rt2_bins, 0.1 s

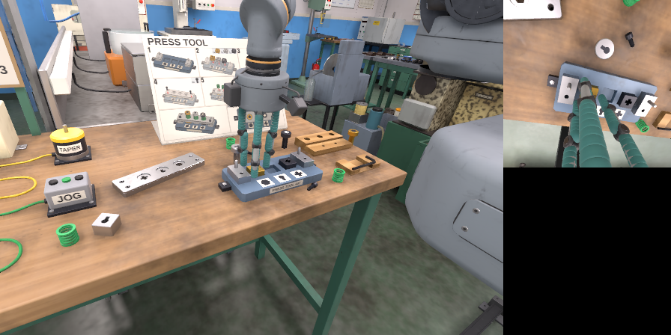R 488 124 46, 3 -2 -100, 86 -51 4, 44. Camera 49 396 335, 74 -45 -50, -48 -87 7

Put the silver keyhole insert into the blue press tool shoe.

0 128 131 138 128 128 128 168
